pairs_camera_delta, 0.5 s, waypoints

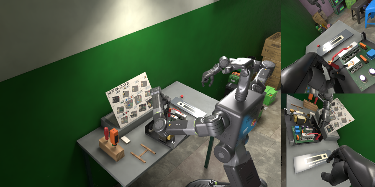R 517 -65 2044, 1 82 57, -100 1 0, 19, tips 15 23 125, 15 70 125, 6 44 74, -10 40 66, -21 39 60. L 191 110 1997, 0 81 58, -67 43 -60, 19, tips 15 -23 124, 15 -71 125, 6 -43 74, -10 -40 66, -22 -39 59. Base. Camera 1375, -1 -82 -57

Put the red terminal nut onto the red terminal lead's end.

R: position x=-40 y=+34 z=+174 rotation rx=+0.2 ry=-4.8 rz=-3.5 grip=+6 thumb thumb_x=+0 thumb_y=-4 thumb_z=+0 index index_x=+0 index_y=+4 index_z=+0 middle middle_x=+0 middle_y=+0 middle_z=+0 ring ring_x=+0 ring_y=+1 ring_z=-1 little little_x=+0 little_y=+0 little_z=+0 | L: position x=-53 y=+30 z=-185 rotation rx=-0.4 ry=-19.0 rz=-13.7 grip=+1 thumb thumb_x=+0 thumb_y=+0 thumb_z=+0 index index_x=+0 index_y=+0 index_z=+0 middle middle_x=+0 middle_y=-1 middle_z=+0 ring ring_x=+0 ring_y=+0 ring_z=+0 little little_x=+0 little_y=+0 little_z=+1 | base forward=+0 left=+0 turn_left=+0.0
